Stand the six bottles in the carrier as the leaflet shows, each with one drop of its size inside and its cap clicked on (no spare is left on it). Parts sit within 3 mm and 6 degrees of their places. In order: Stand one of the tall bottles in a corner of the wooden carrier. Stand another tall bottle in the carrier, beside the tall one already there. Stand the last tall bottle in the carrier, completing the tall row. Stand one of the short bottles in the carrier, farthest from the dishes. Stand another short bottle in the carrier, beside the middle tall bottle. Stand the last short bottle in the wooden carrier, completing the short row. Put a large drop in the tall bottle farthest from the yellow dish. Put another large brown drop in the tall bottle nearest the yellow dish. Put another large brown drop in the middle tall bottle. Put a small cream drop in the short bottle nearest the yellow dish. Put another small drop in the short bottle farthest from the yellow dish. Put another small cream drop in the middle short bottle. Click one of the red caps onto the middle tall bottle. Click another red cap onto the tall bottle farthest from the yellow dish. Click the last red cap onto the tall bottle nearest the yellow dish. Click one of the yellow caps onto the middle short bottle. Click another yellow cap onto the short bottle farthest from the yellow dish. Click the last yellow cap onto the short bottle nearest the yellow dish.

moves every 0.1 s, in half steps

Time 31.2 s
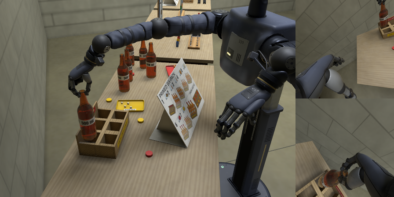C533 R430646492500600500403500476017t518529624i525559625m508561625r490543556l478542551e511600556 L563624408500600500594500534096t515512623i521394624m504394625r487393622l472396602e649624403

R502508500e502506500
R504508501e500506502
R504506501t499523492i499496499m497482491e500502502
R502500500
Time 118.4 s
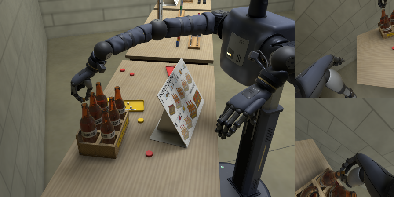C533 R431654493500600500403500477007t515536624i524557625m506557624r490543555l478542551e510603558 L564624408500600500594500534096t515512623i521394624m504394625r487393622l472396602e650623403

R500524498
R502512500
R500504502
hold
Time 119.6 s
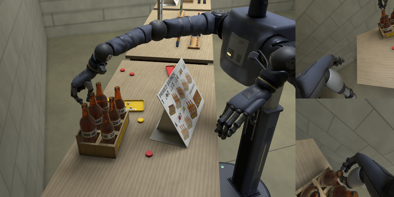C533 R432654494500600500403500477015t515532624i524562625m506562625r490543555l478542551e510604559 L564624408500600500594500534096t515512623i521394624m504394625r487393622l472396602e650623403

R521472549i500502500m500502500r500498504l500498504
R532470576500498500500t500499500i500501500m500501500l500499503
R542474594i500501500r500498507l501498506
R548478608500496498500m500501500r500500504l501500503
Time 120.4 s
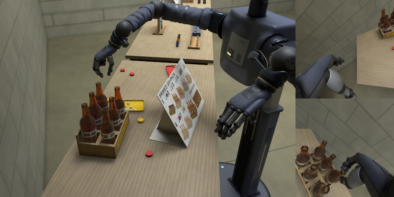C533 R451645536499600500404499473018t515530624i524564625m506564625r490541565l478540558e510594612 L564624408500600500594500534096t515512623i521394624m504394625r487393622l472396602e650623403

R557506611l501500501e549508612
R558520608500496498500r500499501e558512608
R558532606
R561540604500496498500l500499501
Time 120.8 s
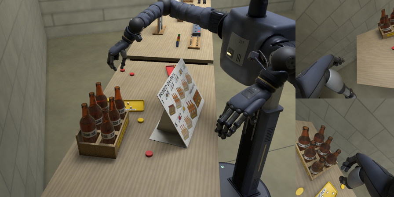C533 R464650560499600500405499470018t515530624i524564625m506564625r490540566l479540559e523597637 L564624408500600500594500534096t515512623i521394624m504394625r487393622l472396602e650623403

R561542602
R561542602500498498500
R561540602500496498500
R561542602500496498500
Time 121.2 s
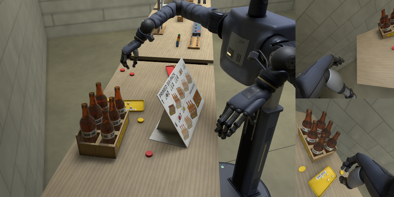C533 R478659583500600500405500468018t515530624i524564625m506564625r490540566l478539560e544603656 L564624408500600500594500534096t515512623i521394624m504394625r487393622l472396602e650623403

R561542602500496500500
R561542602
R561540602500498498500e619508536
R559540600500496498500e617510526
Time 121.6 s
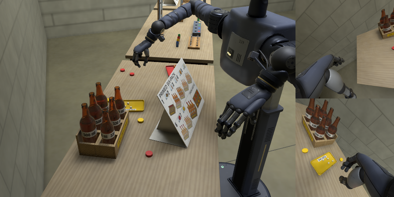C533 R491669606500600500406500465018t515530624i524564625m506564625r490540566l478539560e570605667 L564624408500600500594500534096t515512623i521394624m504394625r487393622l472396602e650623403

R559542600
R559542602500498500500
R561542602500496500500
R561540602e587488495
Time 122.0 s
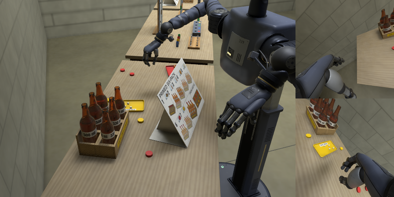C533 R505678628500600500407500463018t515530624i524564625m506564625r490540566l478539560e594604668 L564624408500600500594500534096t515512623i521394624m504394625r487393622l472396602e650623403

R559540602500496500500e579496492
R559540602e567502489
R559542604502496498500e562514486
R559542602e563536482
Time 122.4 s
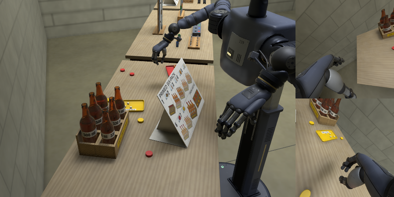C533 R518687651500600500408500461018t515530624i524564625m506564625r490540566l478539560e610605666 L564624408500600500594500534096t515512623i521394624m504394625r487393622l472396602e650623403

R561542600500496500500
R562546598500496500500
R562548598500496500500
R564550597500496500500
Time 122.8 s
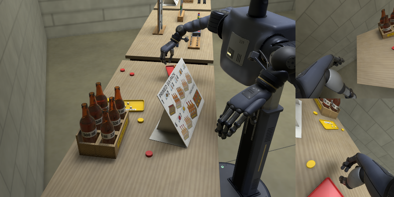C533 R533697673500600499409499459018t515530624i524564625m506564625r490540566l478539560e620617661 L564624408500600500594500534096t515512623i521394624m504394625r487393622l472396602e650623403

R565550595502496500500
R558544585502496498500
R549540573
R534528552502498500500
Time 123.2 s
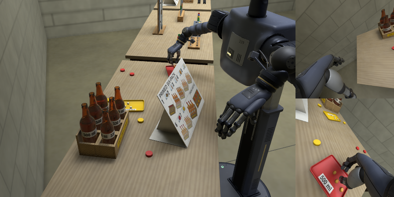C533 R545707691500600499410500457018t515530624i524564625m506564625r490540566l478539560e620627659 L564624408500600500594500534096t515512623i521394624m504394625r487393622l472396602e650623403

R522516533502498500500
R511508516
hold
hold
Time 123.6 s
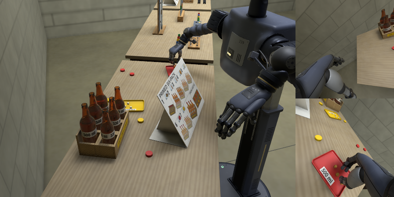C533 R547709694500600500410500456018t515530624i524564625m506564625r490540566l478539560e619629658 L564624408500600500594500534096t515512623i521394624m504394625r487393622l472396602e650623403

hold
hold
R498512500
R498528498
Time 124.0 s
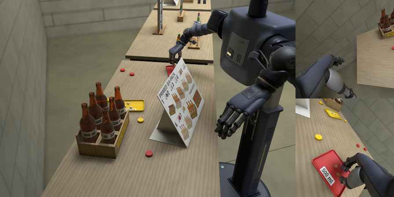C533 R547711694500600500410500456018t515530624i524564625m506564625r490540566l478539560e619630658 L564624408500600500594500534096t515512623i521394624m504394625r487393622l472396602e650623403

R496540497
R498544500
R498534500
R500522498
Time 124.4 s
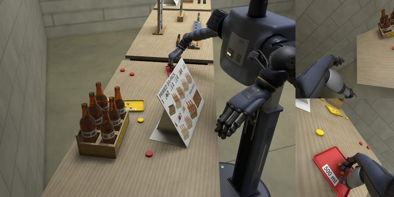C533 R546719693500600500410500456018t515530624i524564625m506564625r490540566l478539560e616635657 L564624408500600500594500534096t515512623i521394624m504394625r487393622l472396602e650623403

R502510500
hold
R500502500t501499500
hold
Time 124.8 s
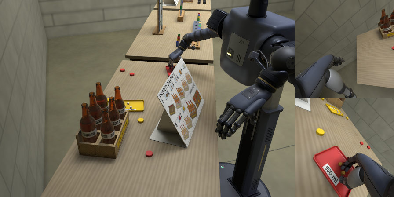C533 R546719693500600500410500456018t515531624i524564625m506564625r490540566l478539560e615636657 L564624408500600500594500534096t515512623i521394624m504394625r487393622l472396602e650623403

Rt501503500i500497500m500497500
Rt500504500i500496500m500496500
R500500500t500504500i500496500
Rt500504500i500496500m500496500
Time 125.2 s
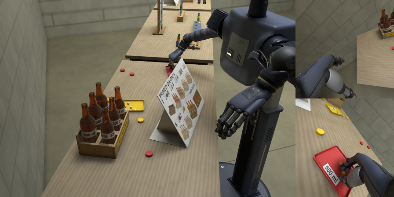C533 R546719693500600500410500456011t515534624i524560625m506560625r490540566l478539560e615636657 L564624408500600500594500534096t515512623i521394624m504394625r487393622l472396602e650623403

Rt500502499i500499500m500499500
R500502500t501507498i499498499m500498499r500500498l501501498
Rt501511496i499496498m500497498r500500497
Rt501510497m500496498r500500497l501500497
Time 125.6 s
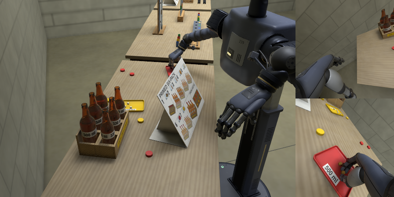C533 R546720693500600500410500456008t515536623i524559625m506559624r490540564l479540558e615636657 L564624408500600500594500534096t515512623i521394624m504394625r487393622l472396602e650623403

Ri499495499r500500497l500500497
R500498500t501508498r500500497
R500492500r500500497l500500498
R498482498i499494498m500496499r500500497l501501498
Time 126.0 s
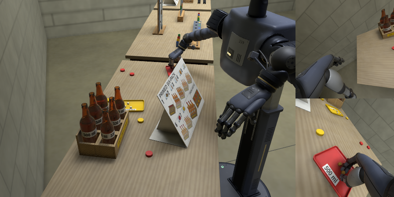C533 R546718693500600500410500456008t515536624i524559625m506559624r490540560l479540555e616636657 L564624408500600500594500534096t515512623i521394624m504394625r487393622l472396602e650623403

R492468488
R484456476t501509497m499495498r500501497l500501498
R468450455e516456509
R454450434e512452511
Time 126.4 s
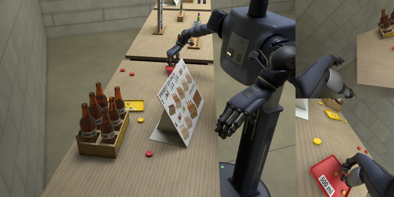C533 R542710688500600500410500457007t515536624i524558625m506558624r490541558l478541552e619629658 L564624408500600500594500534096t515512623i521394624m504394625r487393622l472396602e650623403

R441452417r500501499l500501498e504456511
R433456407
R432456403
R432456403t500509497r500502499
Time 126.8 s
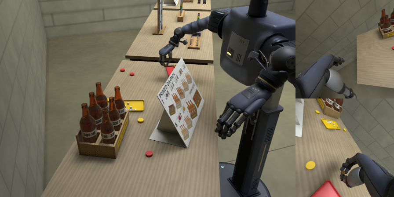C533 R526698665500600501410500456007t515536624i524558625m506558624r490541557l478542551e617618662 L564624408500600500594500534096t515512623i521394624m504394625r487393622l472396602e650623403

R432458403
R432458403
R432456403e429456520
R430456402e423470515
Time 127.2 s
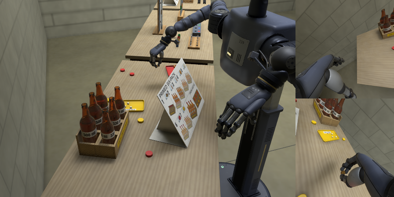C533 R511689643500600501410500456007t515536624i524558625m506558624r490543556l478542550e604607667 L564624408500600500594500534096t515512623i521394624m504394625r487393622l472396602e650623403

R432456401e422484511
R432456403e422498505
R432458403e414508501
R430456404
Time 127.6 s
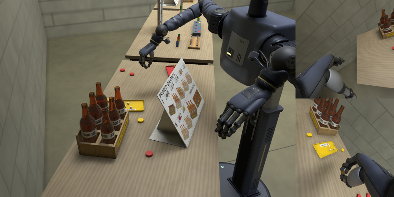C533 R495679621500600500410500456007t515536624i524558625m506558624r490543556l478542550e586605669 L564624408500600500594500534096t515512623i521394624m504394625r487393622l472396602e650623403

R432458403
R432456403
R432456403
R432456403
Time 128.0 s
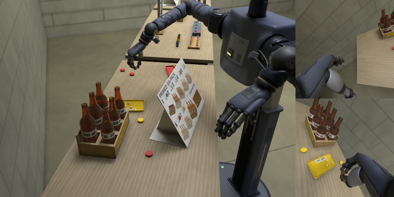C533 R480670600500600500410500456007t515536624i524558625m506558624r490543556l478542550e563605665 L564624408500600500594500534096t515512623i521394624m504394625r487393622l472396602e650623403

R432456403
R432456405
R432456403e400480437 Le500502500
R432456403e404474428
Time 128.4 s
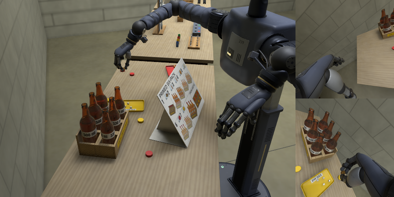C533 R464660578500600500410500456007t515536624i524558625m506558624r490543556l478542550e539602653 L564624408500600500594500534096t515512623i521394624m504394625r487393622l472396602e649623403

R432456403
R434458403
R434462401
R434466401e434480403
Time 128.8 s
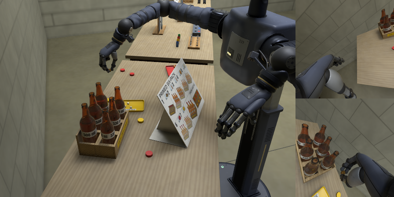C533 R449651556500600500410500456007t515536624i524558625m506558624r490543556l478542550e521598634 L564624408500600500594500534096t515512623i521394624m504394625r487393622l472396602e649623403

R439476408e446482405
R448484422
R466492446
R480496469
